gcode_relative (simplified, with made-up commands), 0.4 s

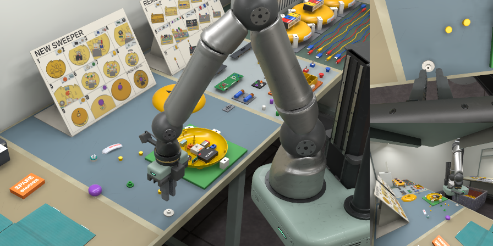R 374 -96 65, 0 0 -100, -88 -47 0, 15. Base. Camera 764 989 1112, -30 -76 -58, -93 37 0

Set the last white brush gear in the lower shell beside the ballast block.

G91 G1 X3.3 Y8.0 Z-6.4
